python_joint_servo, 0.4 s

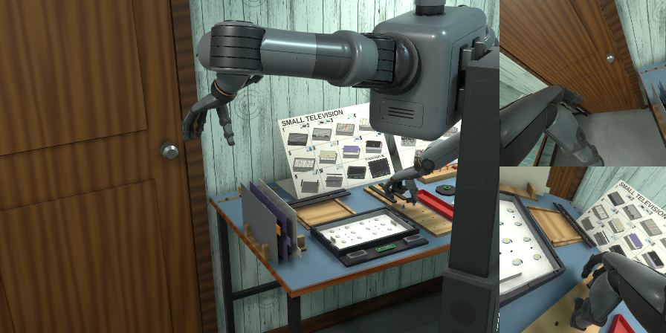R joints -37 37 -11 92 28 -12 10, 273 -445 42, 2 4 -100, 100 -10 2, 24, tips 17 18 108, 26 75 109, 6 44 75, -13 41 67. L joints 84 86 -88 118 -116 54 -117, 529 199 436, 0 1 -100, -100 0 0, 96, tips 17 13 122, 29 -106 123, 6 -107 125, -18 -107 121. Torso joints 900. Base. Camera -432 1310 968, 56 -73 -39, -81 -59 -5
right.servo_j([-0.645, 0.641, -0.184, 1.599, 0.495, -0.205, 0.177])
right.gripper.move(0.024)
right.move_thumb(0.017, 0.018, 0.108)
right.move_index(0.026, 0.075, 0.109)
right.move_middle(0.006, 0.044, 0.075)
right.move_ring(-0.013, 0.041, 0.067)
left.servo_j([1.468, 1.493, -1.527, 2.056, -2.018, 0.941, -2.049])
left.gripper.move(0.096)
left.move_thumb(0.017, 0.013, 0.122)
left.move_index(0.029, -0.106, 0.123)
left.move_middle(0.006, -0.107, 0.125)
left.move_ring(-0.018, -0.107, 0.121)
torso.move(0.900)
base.move(0.000, 0.000, 0.000)

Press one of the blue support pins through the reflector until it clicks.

right.servo_j([-0.652, 0.641, -0.172, 1.604, 0.471, -0.245, 0.169])
right.move_thumb(0.018, 0.017, 0.108)
right.move_index(0.027, 0.075, 0.109)
right.move_middle(0.006, 0.044, 0.074)
